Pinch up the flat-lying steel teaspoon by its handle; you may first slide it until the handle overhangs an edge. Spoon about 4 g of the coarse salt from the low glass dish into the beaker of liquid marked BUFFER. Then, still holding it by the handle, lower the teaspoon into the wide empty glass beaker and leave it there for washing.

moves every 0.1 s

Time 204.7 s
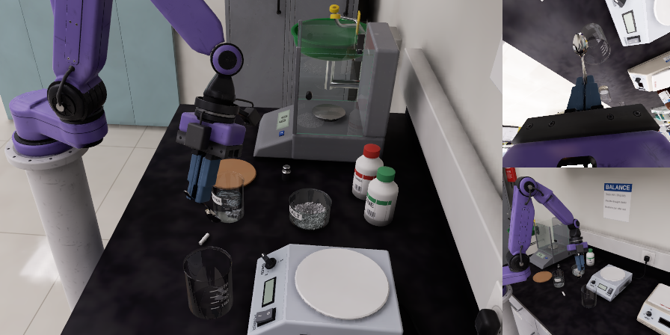C534 R477619399479591466585500447007e442521436

R496506458503499498500
R497505465503500498500
R498504477
R499503487501500499500
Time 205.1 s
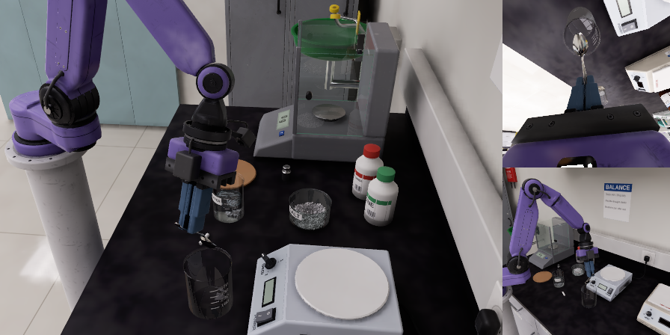C534 R476621386481593469585500448007e442522426

R500501495
R500500499
hold
hold
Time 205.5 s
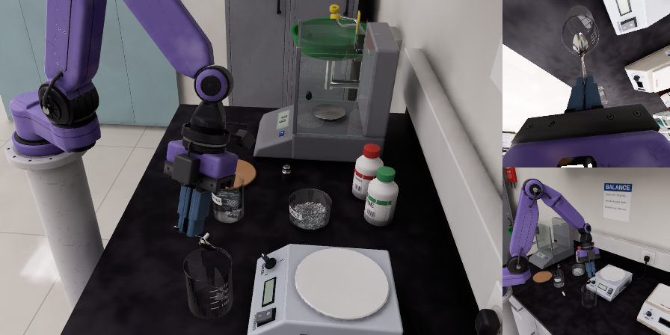C534 R476621385481593470585500448007e442522426

hold
R501504502499500500500
R502510503498500501500
R503517505497499502500
